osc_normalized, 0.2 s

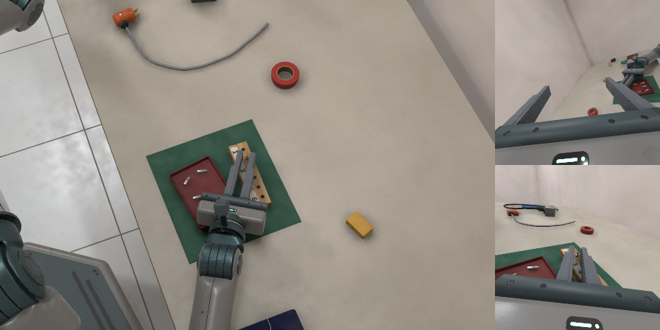R 586 -86 39, 65 73 -21, 75 -67 0, 15. L 656 295 320, 33 -94 -7, -91 -30 -29, 128. Camera 168 -772 1514, 25 40 -88, 86 -51 1

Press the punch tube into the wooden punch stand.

[-0.031, -0.005, 0.053, -0.097, 0.107, 0.116, 0.77, 0.000, 0.000, 0.000, 0.000, 0.000, 0.000, -1.00]
